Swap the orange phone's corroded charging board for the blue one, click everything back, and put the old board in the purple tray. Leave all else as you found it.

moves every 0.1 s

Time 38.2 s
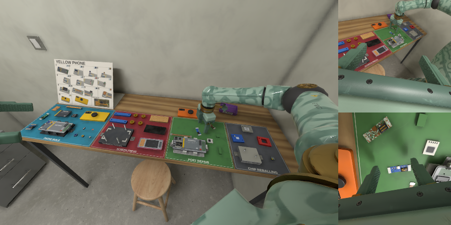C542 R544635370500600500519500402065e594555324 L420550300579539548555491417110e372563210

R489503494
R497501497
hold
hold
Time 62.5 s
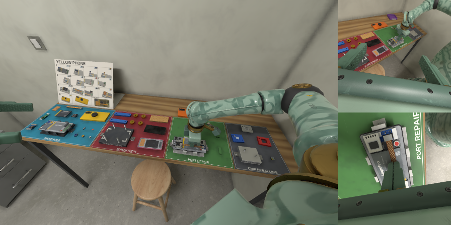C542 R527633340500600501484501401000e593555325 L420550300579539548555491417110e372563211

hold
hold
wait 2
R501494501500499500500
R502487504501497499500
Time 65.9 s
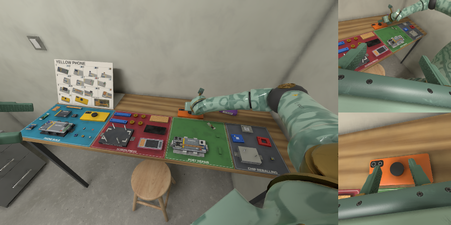C542 R535628406498567574600503500056e587557328 L420550300579539548555491417110e373563210

R500506505504492497500
R500503501
R500500500
R500499500500500500500
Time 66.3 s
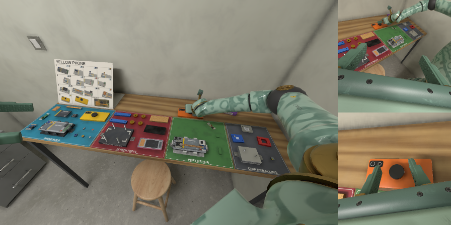C542 R534630407494564576600500507056e587558328 L420550300579539548555491417110e373563210

hold
hold
R500506501
R499513503
R499515503
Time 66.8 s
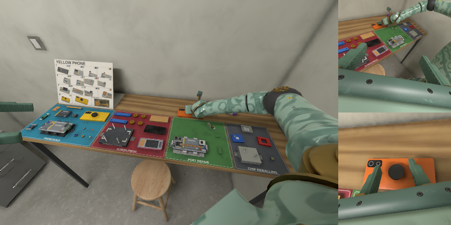C542 R534634408494564576600500507056e586559328 L420550300579539548555491417110e373563210

R500513502500499500494
R500508501
hold
R500501499
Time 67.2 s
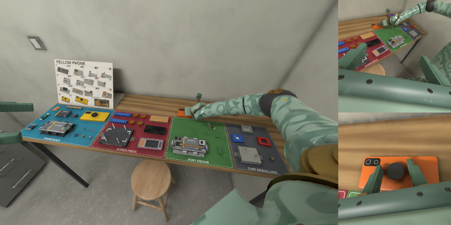C542 R534637409494564576600500508050e584561328 L420550300579539548555491417110e372563210

R500500499500500500460
R500500500500500500460
R500499500500500500490
R500499499500500500490
R500499499500500500490
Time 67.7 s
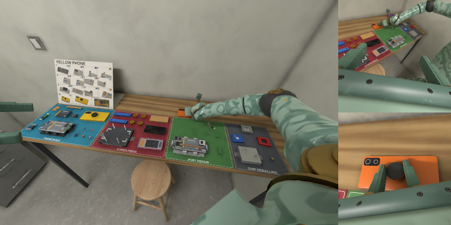C542 R534637409494564576600500508034e584562328 L420550300579539548555491417110e373563210

hold
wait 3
R501485500
R501471499
R500470494
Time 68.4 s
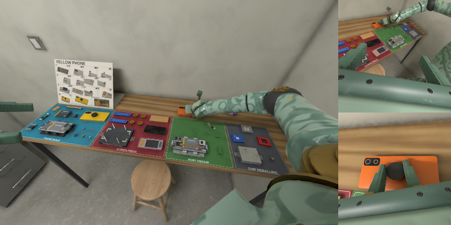C542 R534631408494564576600500508034e586558328 L420550300579539548555491417110e373563210

R498477488
R496486477
R495494465
R493498455
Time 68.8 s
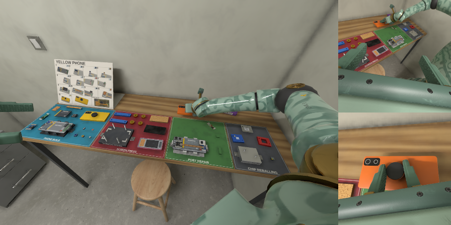C542 R533624399494564576600500508034e592555325 L420550300579539548555491417110e373563210

R492500450e509500494
R492500449500501500500e508500495
R492500449e505503496
R493501449e503506497
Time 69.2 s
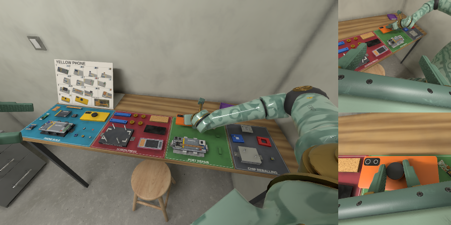C542 R529624377494564576600500508034e596556323 L420550300579539548555491417110e373563210

R492501448e501509498
R492501449e496511500
R492501451
R493503458500500501500
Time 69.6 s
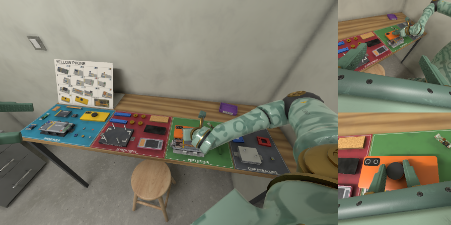C542 R526624355495564576600500508034e595561322 L420550300579539548555491417110e373563210

R495504468
R497503481
hold
R500501499
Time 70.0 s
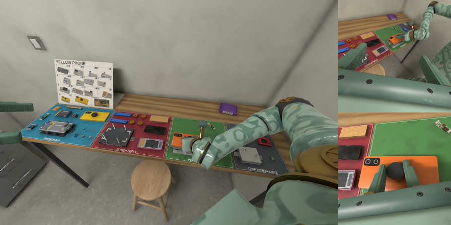C542 R524625346494564576600500508034e593565322 L420550300579539548555491417110e373563210

hold
hold
hold
R501506499
R501511499
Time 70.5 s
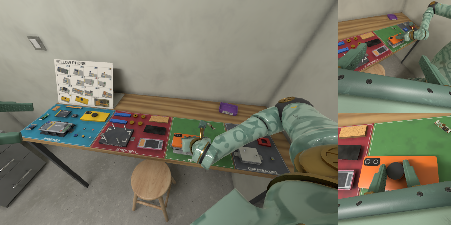C542 R524627346494564576600500508034e592565322 L420550300579539548555491417110e373563210

R501510499
R500507499
R500505499
R500504499
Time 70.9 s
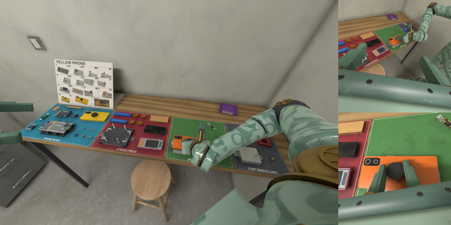C542 R524630346494564576600500508034e592567322 L420550300579539548555491417110e373563210

hold
hold
hold
R501505500
R501508500
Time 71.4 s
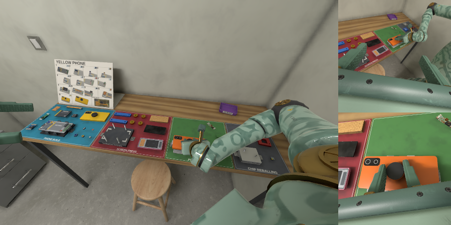C542 R524631346494564577600500508034e591567322 L420550300579539548555491417110e373563211

R500511500
R500514501
R501514500
R501513500
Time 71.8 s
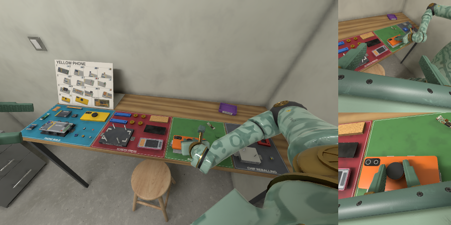C542 R524631347494562578600500507034e591568323 L420550300579539548555491417110e372563211

R501506499496500499500
R501500499
R500498498
hold
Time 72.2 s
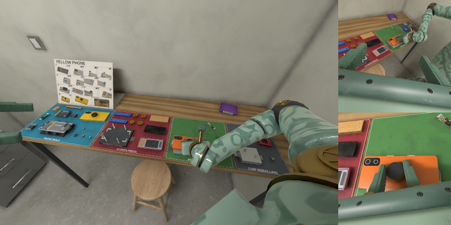C542 R524631345494564577600500507034e591567322 L420550300579539548555491417110e373563210

hold
hold
hold
R500497499500500500518
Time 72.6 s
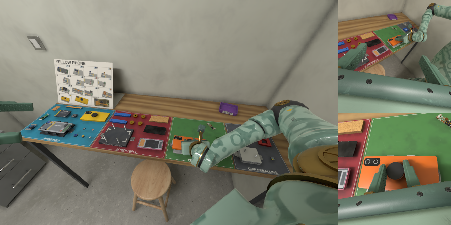C542 R524631345494564576600500507035e591567322 L420550300579539548555491417110e372563210

hold
R501499498
hold
R501494501
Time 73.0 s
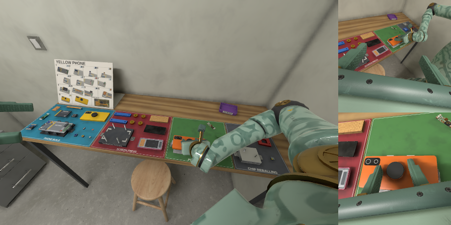C542 R524630345494564576600500507052e591567322 L420550300579539548555491417110e373563210

R502483502500501500500e503490502
R506481505500505500500
R512488511500510500500
R517496517500514500515
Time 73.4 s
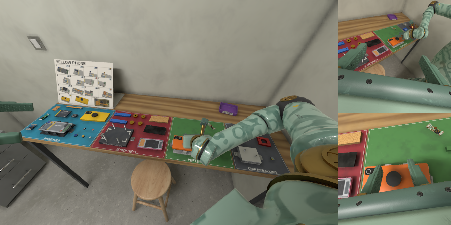C542 R528624349502564577600500497052e593564323 L420550300579539548555491417110e373563210

R521499520500517500500
R523500520500518500500
R522500520500518499500
R522499520500519499500
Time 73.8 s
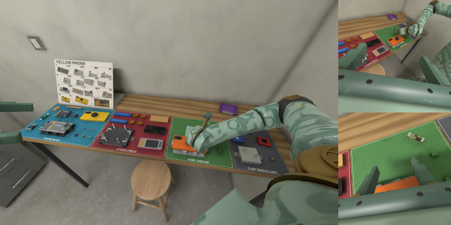C542 R538624358523565573595500470067e593563323 L420550300579539548555491417110e372563210

R522499520500519500500
R522500520501518500500
R522500519501518500500
R522499519500518500500
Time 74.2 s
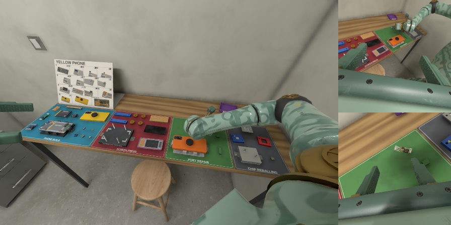C542 R547624367542564564583500445067e592563324 L420550300579539548555491417110e372563210

R522499519500518499500e494496505
R521500519500518499500
R521499519500518500500
R520501517500517500500
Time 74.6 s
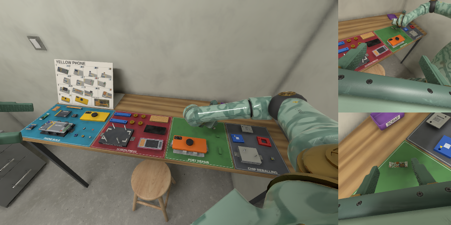C542 R557624375558564549565500424067e589562325 L420550300579539548555491417110e373563210

R517505514500515500500
R512511509501512500500
R506519504501508500500
R502519500500504500500
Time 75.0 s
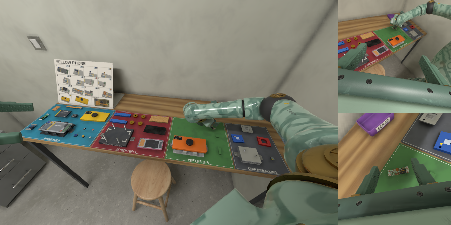C542 R561630379566564539552500414067e584565327 L420550300579539548555491417110e373563210

R500511499
hold
R500500500500500500500
hold
